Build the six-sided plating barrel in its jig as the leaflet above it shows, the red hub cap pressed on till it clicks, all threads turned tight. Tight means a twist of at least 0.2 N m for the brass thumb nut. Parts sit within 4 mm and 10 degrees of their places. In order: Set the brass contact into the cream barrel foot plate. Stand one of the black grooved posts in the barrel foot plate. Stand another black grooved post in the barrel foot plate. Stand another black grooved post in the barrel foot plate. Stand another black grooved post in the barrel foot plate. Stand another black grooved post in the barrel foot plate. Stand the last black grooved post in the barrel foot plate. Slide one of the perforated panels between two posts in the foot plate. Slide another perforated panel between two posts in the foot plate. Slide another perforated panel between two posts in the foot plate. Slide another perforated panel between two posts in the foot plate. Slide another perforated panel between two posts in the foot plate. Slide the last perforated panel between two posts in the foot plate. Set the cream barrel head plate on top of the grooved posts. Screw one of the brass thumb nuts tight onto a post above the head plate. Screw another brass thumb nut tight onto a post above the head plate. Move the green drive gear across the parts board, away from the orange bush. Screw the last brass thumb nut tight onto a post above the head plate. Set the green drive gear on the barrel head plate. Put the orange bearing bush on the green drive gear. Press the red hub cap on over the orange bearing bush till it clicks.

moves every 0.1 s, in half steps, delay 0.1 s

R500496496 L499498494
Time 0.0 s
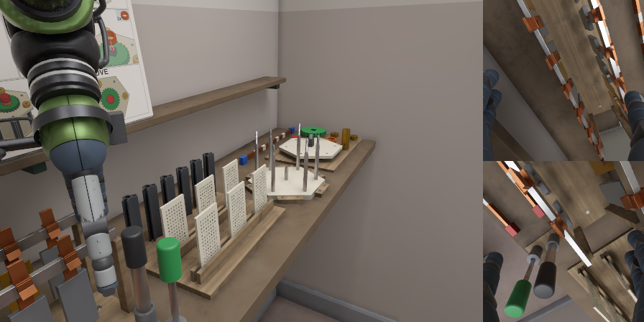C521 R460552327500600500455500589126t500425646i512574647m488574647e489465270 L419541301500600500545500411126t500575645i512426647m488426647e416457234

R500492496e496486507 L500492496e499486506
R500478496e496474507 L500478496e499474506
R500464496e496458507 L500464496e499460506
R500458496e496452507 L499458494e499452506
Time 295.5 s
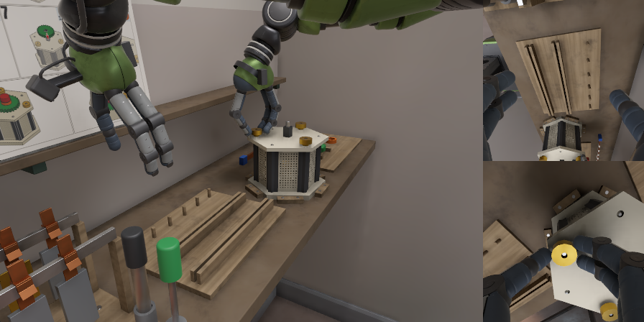C521 R508553433504600502584496553024t500479645i512519646m488521646e606482429 L463538357515598515428500570099t500559646i512442647m488443647e554485336

R504496498499358502500t500500499
R504496498497356501500t500499500i500502500
R506496499497356501500t500498501i500503500m500501500
R506498501498358499500
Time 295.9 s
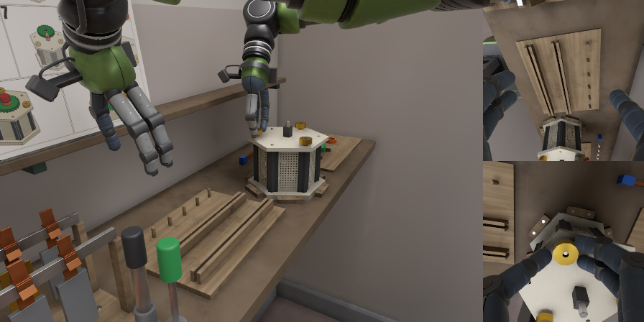C521 R508553433500600503505497600025t500478644i512521647m488521646e592476433 L463538357515598515428500570099t500559646i512442647m488443647e554485335

R506498501498358499500
R506498501499358497500
R506496501499356497500t500499500
R506496501500356500500
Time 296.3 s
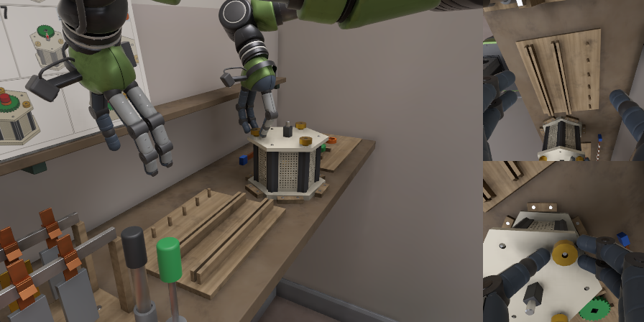C521 R508553433498600502436497576028t500477645i512522646m488522646e581470433 L463538357515598515428500570099t500559646i512442647m488443647e554485335

R507496504500356500500
R507498504500358500500
R505496503501358498500
R505498503501356498500
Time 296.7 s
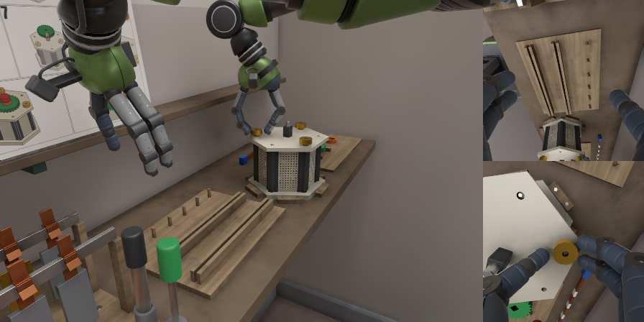C521 R509553434497600499401497490028t500476645i512522646m488522646e574464428 L463538357515598515428500570099t500559646i512442647m488443647e554485335

R502498504501356498500
R501498503502356501500
R501498503502358501500
R501498503502356501500
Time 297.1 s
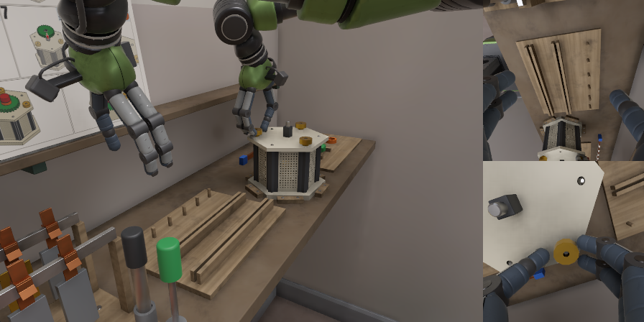C521 R508553434498600497434496425028t500476645i512522646m488522646e579468424 L463538357515598515428500570099t500559646i512442647m488443647e554485335

R501498503502356501500
R501498503502356501500
R500498500502358501500
R498498499502358501500
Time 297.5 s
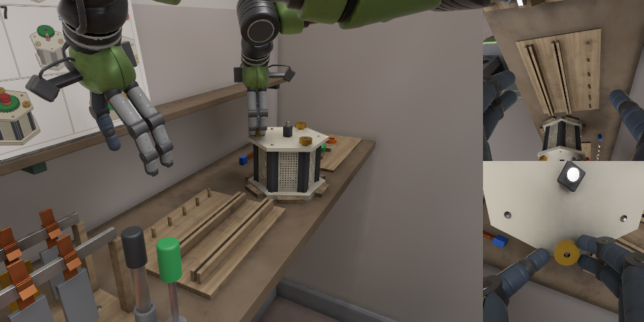C521 R508552434501600497525496403028t500476645i512522646m488522646e596478423 L463538357515598515428500570099t500559646i512442647m488443647e554485336

R499500497501360503500
R501500498501366503500
R503500499501380503500
R503498499501398503500
